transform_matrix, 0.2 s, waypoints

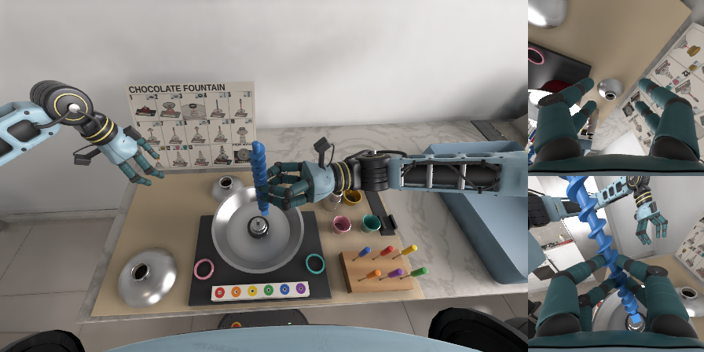R 357 -16 287, -8 99 -7, 96 6 -29, 9, tips 19 -20 130, 19 6 130, -19 19 130, -19 -7 130. L 484 278 208, 10 -24 -97, 91 42 0, 58, tips 19 38 131, 19 -37 131, -19 -37 131, -19 37 131. Base. Head -3 54. Camera 126 -3 645, 59 -3 -81, -5 -100 0
right matrix: 0.283 0.955 -0.085 0.357 0.090 0.062 0.994 -0.016 0.955 -0.289 -0.069 0.287; gripper: 0.009; thumb: 0.019 -0.020 0.130; index: 0.019 0.006 0.130; middle: -0.019 0.019 0.130; ring: -0.019 -0.007 0.130
left matrix: -0.406 0.908 0.105 0.484 0.877 0.419 -0.235 0.278 -0.258 -0.003 -0.966 0.208; gripper: 0.058; thumb: 0.019 0.038 0.131; index: 0.019 -0.037 0.131; middle: -0.019 -0.037 0.131; ring: -0.019 0.037 0.131
base: 0.000 0.000 0.000
head: -0.047 0.941

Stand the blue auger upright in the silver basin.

right matrix: 0.302 0.938 0.171 0.352 -0.052 -0.163 0.985 -0.006 0.952 -0.306 -0.001 0.272; gripper: 0.000; thumb: 0.018 -0.013 0.127; index: 0.019 -0.002 0.127; middle: -0.019 0.006 0.125; ring: -0.019 0.003 0.125
left matrix: -0.401 0.910 0.105 0.484 0.881 0.414 -0.228 0.279 -0.251 0.001 -0.968 0.208; gripper: 0.059; thumb: 0.018 0.038 0.131
head: -0.049 0.941
